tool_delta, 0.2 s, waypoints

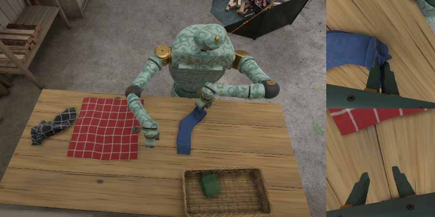R -54 1020 336, 0 100 0, 6 0 100, 44. L 257 1042 564, -3 100 -2, 83 3 55, 5. Base. Camera 1900, 1 88 48, 100 -1 0

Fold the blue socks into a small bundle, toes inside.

R500500500 L500481488499501496499 B500500500
